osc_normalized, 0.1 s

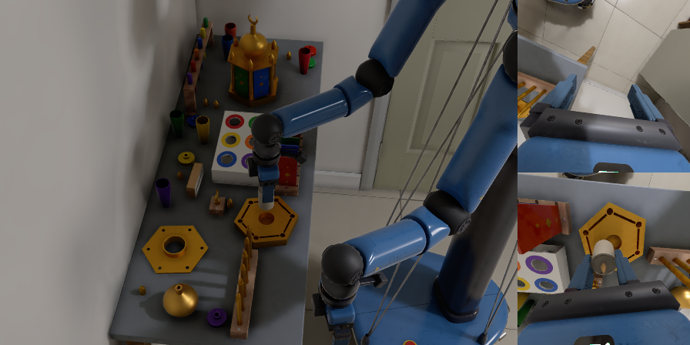R 528 -34 111, 0 -1 -100, 0 100 -1, 40. L 470 432 203, 0 0 -100, 0 100 0, 94. Base. Camera 724 1082 1404, -11 -67 -73, -99 16 0

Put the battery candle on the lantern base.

[0.008, 0.044, -0.044, 0.000, 0.000, 0.000, 0.98, 0.000, 0.000, 0.000, 0.000, 0.000, 0.000, -1.00, 0.000, 0.000, 0.000]
